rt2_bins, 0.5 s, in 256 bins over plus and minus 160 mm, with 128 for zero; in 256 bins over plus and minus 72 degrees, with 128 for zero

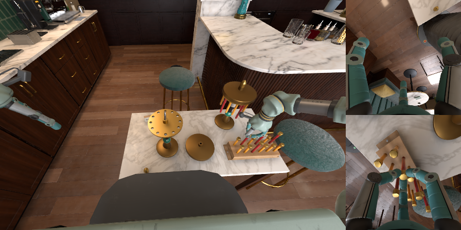R 443 -439 164, 0 0 -100, 49 -87 0, 13, tips 0 -14 146, 13 7 146, -14 8 146. L 334 399 460, 0 0 -100, 0 -100 0, 142, tips 0 82 147, 71 -41 147, -71 -41 147. Base. Camera 102 -4 760, 64 -4 -76, -6 -100 0

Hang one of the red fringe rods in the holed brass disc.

0 129 130 207 128 128 128 255 128 128 128 128 128 128 128 128 128 128 128 128 128 128 128 0 128 128 128 128 128 128 128 128 128 128 128 128
